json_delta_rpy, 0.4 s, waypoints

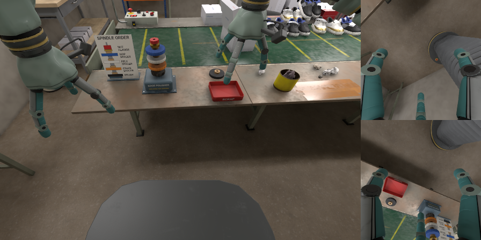R 535 -171 1124, 0 0 -100, 0 100 0, 142, tips 0 -82 147, 71 41 147, -71 41 147. L 372 257 1103, 0 0 -100, 0 -100 0, 142, tips 0 82 147, 71 -41 147, -71 -41 147. Base. Head 0 50. Camera 101 0 1384, 64 0 -77, 0 -100 0

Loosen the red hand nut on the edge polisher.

{"right": {"position": {"x": 0.7, "y": 0.6, "z": -0.1}}, "left": {"position": {"x": 0.7, "y": 0.6, "z": -0.3}}, "base": {"forward": 90.0, "left": 5.5, "turn_left": 1.0}, "head": {"pan": 0.0, "tilt": -0.1}}
